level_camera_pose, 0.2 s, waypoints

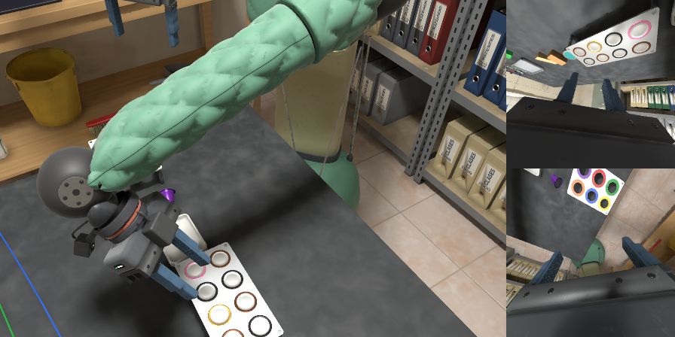R -208 421 799, 0 100 0, -94 0 35, 110. L -85 553 348, 63 76 -15, 24 -1 97, 45. Camera 707, 0 70 71, 100 0 0
R448605450500600500406500535110 L479638337563576485524499597045

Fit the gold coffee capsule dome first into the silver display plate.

done
